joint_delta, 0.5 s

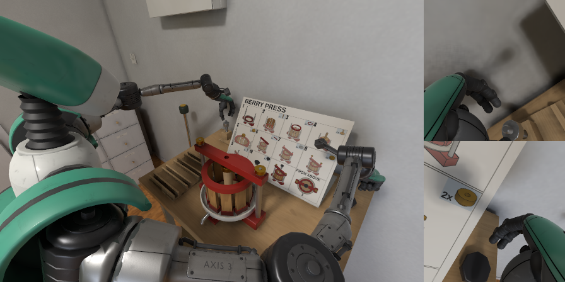R joints 80 48 -62 63 56 -59 27, 708 -387 72, 0 0 -100, 98 -20 0, 60, tips 15 9 124, 24 84 125, 7 84 126, -10 41 66, -22 39 59. L joints 105 32 -94 62 70 -60 41, 735 210 140, -1 1 -100, -100 -9 1, 42, tips 15 -18 124, 23 -76 125, 6 -75 125, -10 -41 66, -22 -39 60. Torso joints 177. Base. Camera 128 -460 580, 50 68 -54, 76 -64 -10

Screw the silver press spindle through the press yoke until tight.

R500500500500500500500501t500500500i500499500m500499500r500500500l500500500 L487509499512489514511499t500500500m500500500r500500500l500500500 B500500500
